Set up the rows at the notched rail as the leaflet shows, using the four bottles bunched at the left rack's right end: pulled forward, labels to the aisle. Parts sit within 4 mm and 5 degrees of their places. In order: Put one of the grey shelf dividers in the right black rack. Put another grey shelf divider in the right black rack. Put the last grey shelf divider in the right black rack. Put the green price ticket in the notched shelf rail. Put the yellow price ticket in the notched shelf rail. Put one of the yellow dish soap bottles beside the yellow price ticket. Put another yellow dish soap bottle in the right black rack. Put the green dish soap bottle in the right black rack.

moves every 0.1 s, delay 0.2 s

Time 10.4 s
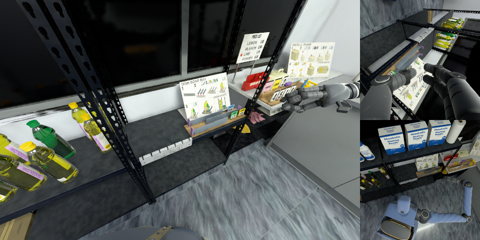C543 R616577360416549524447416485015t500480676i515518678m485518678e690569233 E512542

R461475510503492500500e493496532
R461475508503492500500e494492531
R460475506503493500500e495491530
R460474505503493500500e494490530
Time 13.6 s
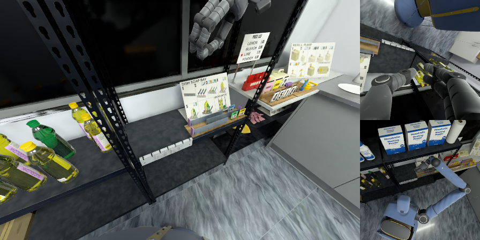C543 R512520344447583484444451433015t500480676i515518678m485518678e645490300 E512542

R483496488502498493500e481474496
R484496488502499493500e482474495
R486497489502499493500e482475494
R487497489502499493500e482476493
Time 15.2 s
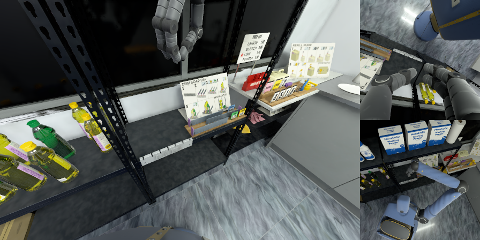C543 R495518329481598492434482427015t500480676i515518678m485518678e613450288 E512542

R495499494502500496500e488488492
R495499494501500496500e488489492
R496500495501501496500e488490492
R496500495502501496500e489491492
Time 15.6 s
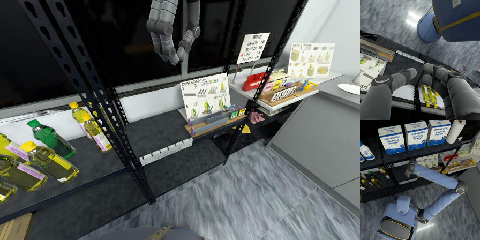C543 R494518327487599495433488427015t500480676i515518678m485518678e607444285 E512542

R496499495502501496500e490491492
R496500495501500497500e490491493
R497500496501500497500
R497499497501501497500
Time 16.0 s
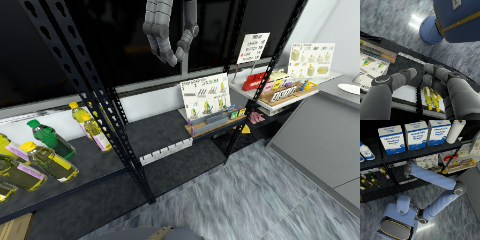C543 R493518325493600497431493428015t500480676i515518678m485518678e602439281 E512542

R497499497501501497500
R497500497e494495494
R498500497501500498500
R498499497501500498500
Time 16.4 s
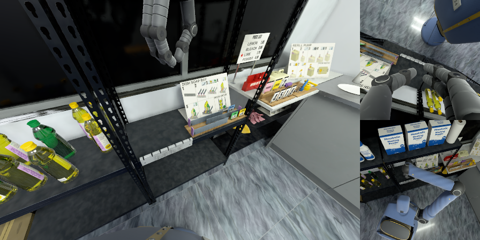C543 R492519324497600498430496428015t500480676i515518678m485518678e598436279 E512542

R498499497501501498500
hold
R498499499501500499500
R498499499
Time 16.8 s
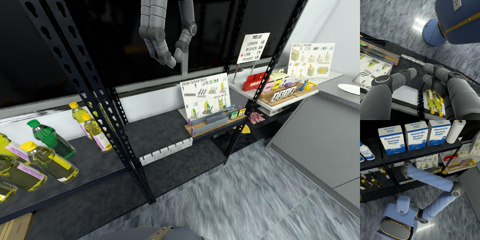C543 R492519324499600499430499429015t500480676i515518678m485518678e595434277 E512542

R498499498
hold
hold
hold
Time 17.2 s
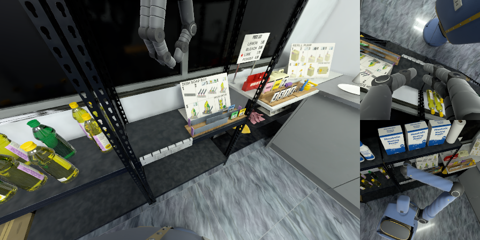C543 R492519323500600500430500429015t500480676i515518678m485518678e595434276 E512542

hold
hold
R499500499
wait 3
R498500499
R498502499e499502498
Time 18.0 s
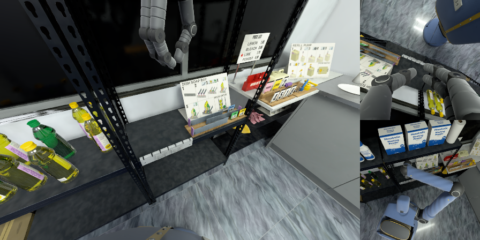C543 R492519324500600500430500429015t500480676i515518678m485518678e595434276 E512542

R498506499e499506498
R499511498e500511499
R499515499e501516501
R499518499e501520501
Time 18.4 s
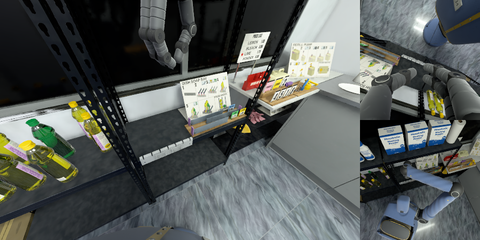C543 R492519323500600500430500429015t500480676i515518678m485518678e595434276 E512542

R498521499e501523502
R498525499e502524504
R498524499e502523504
R499521499e501522502
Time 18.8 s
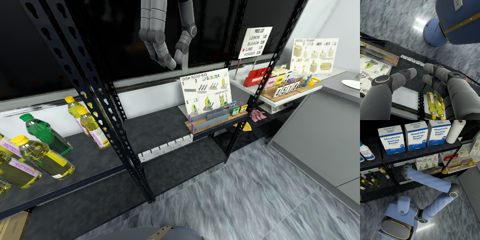C543 R492520323500600500430500429015t500480676i515518678m485518678e595434277 E512542

R499520499e501522501
R499519499e500522500
R498521499e501523501
R498522499e501523502
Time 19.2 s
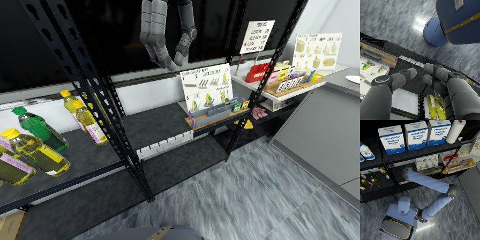C543 R492521324500600500430500429015t500480676i515518678m485518678e595433277 E512542

R499521499e501522501
R499519499e500521500
R498520499e500522501
R498520499e500522501
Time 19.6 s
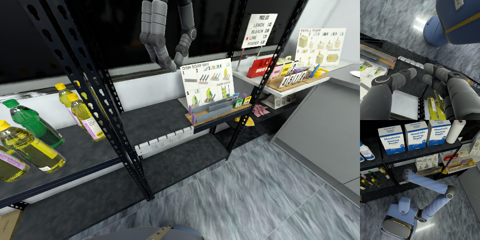C543 R492521323500600500430500429015t500480676i515518678m485518678e595434277 E512542

R499521499e501522501
R499520499e501522501
R499519499e500522500
R499520499e500522500
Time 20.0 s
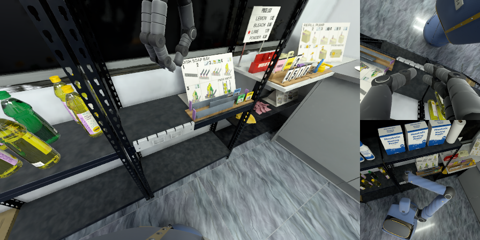C543 R492521324500600500430500429015t500480676i515518678m485518678e595434277 E512542

R498522499e501522501
R498521499e501522501
R499520499e500522501
R499520499e501522501
